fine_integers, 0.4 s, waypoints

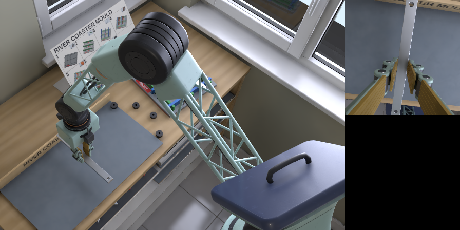R 705 148 904, 1 0 -100, -1 -100 0, 23. Camera 72 567 2289, 30 -47 -83, -76 -65 9
70528,14825,90440,31409,-182,89,2303

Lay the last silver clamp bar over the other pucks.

71537,-103,90769,31407,-760,-7,34
